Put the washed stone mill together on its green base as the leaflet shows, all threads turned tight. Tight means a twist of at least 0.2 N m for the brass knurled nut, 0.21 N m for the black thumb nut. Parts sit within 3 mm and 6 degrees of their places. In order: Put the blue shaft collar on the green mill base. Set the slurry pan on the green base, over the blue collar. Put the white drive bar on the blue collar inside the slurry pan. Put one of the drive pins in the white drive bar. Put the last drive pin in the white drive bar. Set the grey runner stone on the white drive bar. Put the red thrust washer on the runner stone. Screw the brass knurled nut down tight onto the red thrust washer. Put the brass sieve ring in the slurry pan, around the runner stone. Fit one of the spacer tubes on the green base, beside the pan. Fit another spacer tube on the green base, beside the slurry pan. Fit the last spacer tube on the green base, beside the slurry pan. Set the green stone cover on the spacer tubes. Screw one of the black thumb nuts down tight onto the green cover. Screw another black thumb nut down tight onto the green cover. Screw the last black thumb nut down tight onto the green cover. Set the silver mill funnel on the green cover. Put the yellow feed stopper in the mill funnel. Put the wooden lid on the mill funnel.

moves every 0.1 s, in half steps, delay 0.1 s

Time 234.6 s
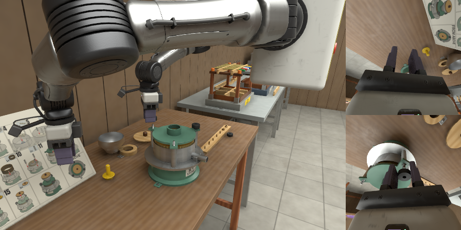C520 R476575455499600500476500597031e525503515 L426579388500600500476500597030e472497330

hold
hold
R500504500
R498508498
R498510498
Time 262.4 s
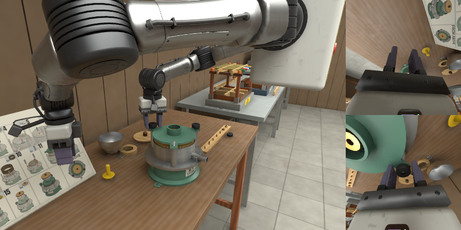C520 R479582455499600501414499449039e531522517 L426579388500600500476500597030e472497330

R500498500502386498500
R500500500500386500500e492478502
R500500500500386500500
R500500500502386500500
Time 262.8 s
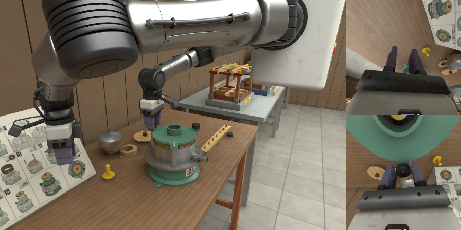C520 R479582455499600500481500402039e529517517 L426579388500600500476500597030e472497330

R500500500502386500500
R500500500502386498500e493480497
R500500500502388498500
R500500500500386500500
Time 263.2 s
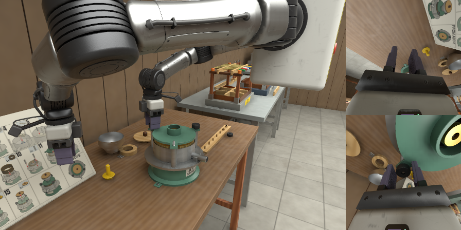C520 R479582455499600501561501421039e528513517 L426579388500600500476500597030e472497330

R500500500500386500500e496484501
R500500502502386500500
R500498500502386500500
R500500498502388500500e495488495
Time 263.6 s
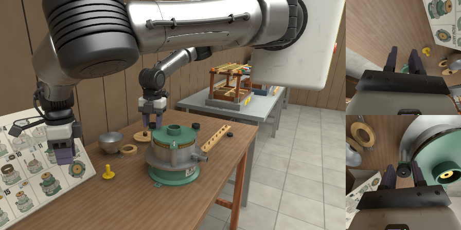C520 R479582455499600500600501493039e527511517 L426579388500600500476500597030e472497330

R500500500502386500500
R500500500502386500500
R500500500500390498500e498490498
R500500500500406498500
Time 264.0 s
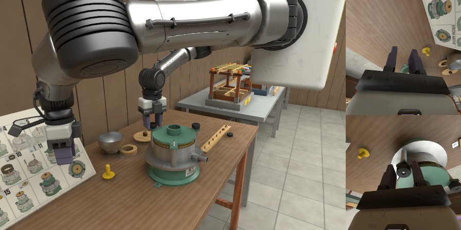C520 R479582455499600501572500569039e527508516 L426579388500600500476500597030e472497330

R498500500502428500461
R500500500500460500500
R500498500500486500500
hold
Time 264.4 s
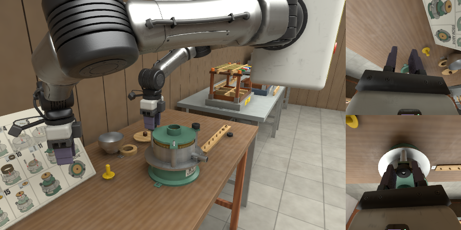C520 R479582455499600500536500593039e526508516 L426579388500600500476500597030e472497330

R500500500
hold
R500500500500504500500
R500500500500528500500
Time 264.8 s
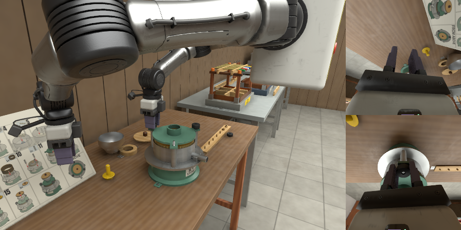C520 R479582455499600501536500593029e526508516 L426579388500600500476500597030e472497330

R500500500500556500500e500500500
R500500500498582500500
R500500500498600502500
R500500500498610502500e503508504
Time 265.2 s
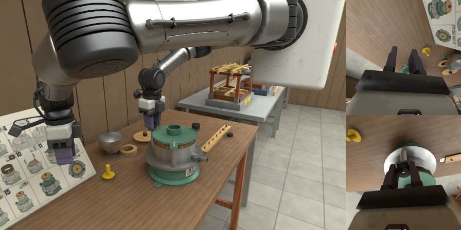C520 R479582455500600501574500567029e527509516 L426579388500600500476500597030e472497330

R500502498498612502500
R500502498498612502500
R500502498498612502500e505512503
R500502498499612504500
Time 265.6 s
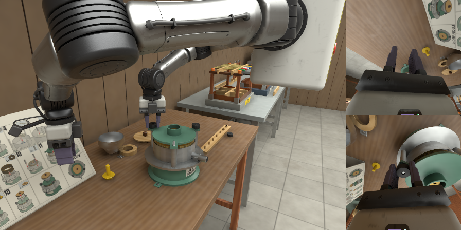C520 R479582455500600501600500491029e527511516 L426579388500600500476500597030e472497330

R498502498499614504500
R498500498499614504500e505514503
R498500498499612504500
R498500498499612504500
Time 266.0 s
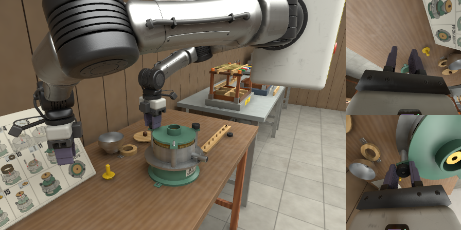C520 R479582455500600500560500420029e528514517 L426579388500600500476500597030e472497330

R498500498500612502500e504514501
R498500500500612502500
R498500500500608502500
R498500500500594502500
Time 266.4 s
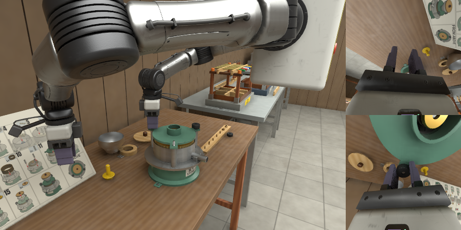C520 R479582455500600500482500402029e530518517 L426579388500600500476500597030e472497330

R498500500500578502500e504508501
R498500500500570502500
R498500500500568502500
R498500500500570502500
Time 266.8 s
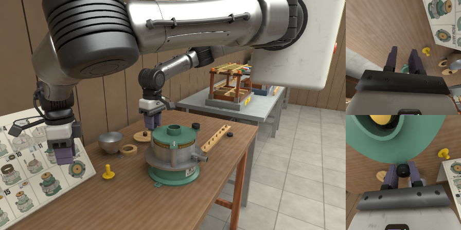C520 R479582455500600501433500426029e530520517 L426579388500600500476500597030e472497330

R498500500498566502500
R498500500498544502500
hold
R500502500500508500500
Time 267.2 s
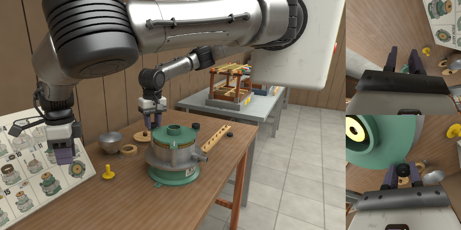C520 R479582455499600500412499453030e531523517 L426579388500600500476500597030e472497330

hold
R500502500500504500510
hold
hold
hold
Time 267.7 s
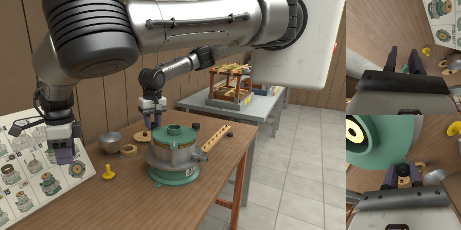C520 R479582455499600501411499454033e531523517 L426579388500600500476500597030e472497330

hold
hold
hold
hold
R500482498e494484501
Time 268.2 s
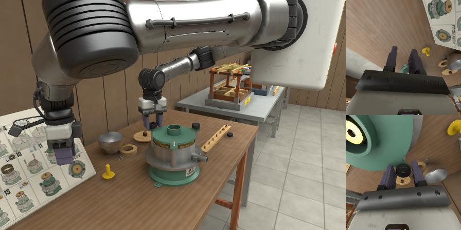C520 R479582455499600501411499455040e531523517 L426579388500600500476500597030e472497330

R502466500500500500511
R507460507500492500500
R519464514500478500500
R536476525500460500500
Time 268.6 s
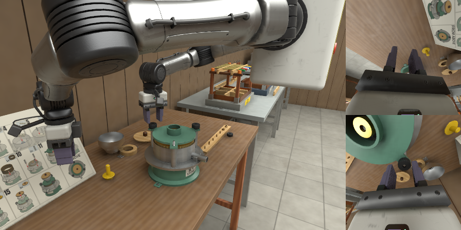C520 R481574456499600500414499449040e531518520 L426579388500600500476500597030e472497330

R550488537500446500500
R556498542502438500500
R558504541502436498500e527482554
R555508540502436498500
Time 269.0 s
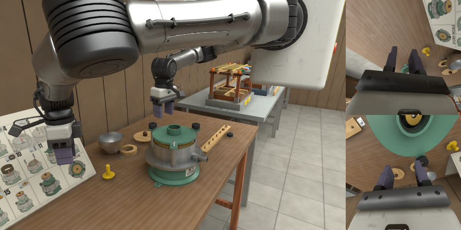C520 R492573465499600501444500417051e537515532 L426579388500600500476500597030e472497330

R556510542500436500500
R558512541500438498500
R558512541502438498500
R555512540502436500500
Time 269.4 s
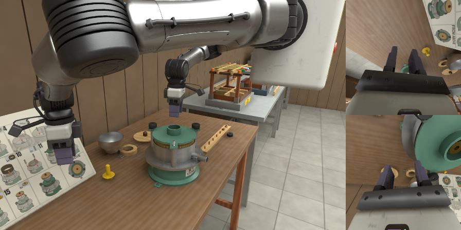C520 R505576473499600501488500401051e545513543 L426579388500600500476500597030e472497330

R555514540500436500500e536482544
R555516540500438498500
R558516541502438498500
R558516541502436500500
